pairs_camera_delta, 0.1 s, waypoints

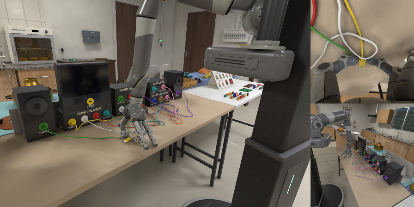R -121 171 830, -17 98 10, 80 20 -57, 24, tips 0 -24 156, 30 126 156, 0 23 159, -30 125 157. Base. Camera 437, 4 -95 -32

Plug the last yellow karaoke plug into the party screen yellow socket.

position x=-1 y=+3 z=+2 rotation rx=+0.0 ry=+0.0 rz=+0.1 grip=-9 thumb thumb_x=+0 thumb_y=+4 thumb_z=+2 index index_x=+0 index_y=-1 index_z=+1 middle middle_x=+0 middle_y=-5 middle_z=+1 ring ring_x=+0 ring_y=+1 ring_z=+0 | base forward=+0 left=+0 turn_left=+0.0
